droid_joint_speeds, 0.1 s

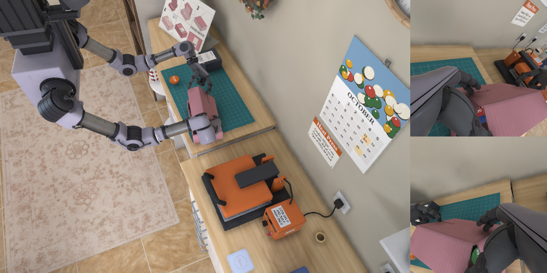R joints 36 3 70 50 -88 23, 607 -111 183, -39 77 -51, 90 20 -39, 88, tips 15 -5 124, 25 98 125, 5 97 126, -11 40 66, -27 38 60. L joints 34 0 74 47 -87 26, 604 90 184, -36 -78 -51, -91 17 39, 89, tips 15 6 125, 25 -99 125, 5 -98 125, -11 -40 66, -27 -38 59. Torso joints 710. Base. Camera 481 -1073 1497, 7 55 -83, 99 -16 -3

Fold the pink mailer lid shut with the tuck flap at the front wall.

[-0.16, -0.16, 0.30, -0.34, 0.08, 0.28, 0.09, 0.000, 0.000, 0.000, 0.000, 0.000, 0.000, 0.000, 0.000, 0.000, 0.000, 0.000, 0.000, 0.000, 0.000, 0.000, -0.14, -0.18, 0.25, -0.38, 0.07, 0.23, 0.09, 0.000, 0.000, 0.000, 0.000, 0.000, 0.000, 0.000, 0.000, 0.000, 0.000, 0.000, 0.000, 0.000, 0.000, 0.000, 0.001, 0.000, 0.000, 0.00]
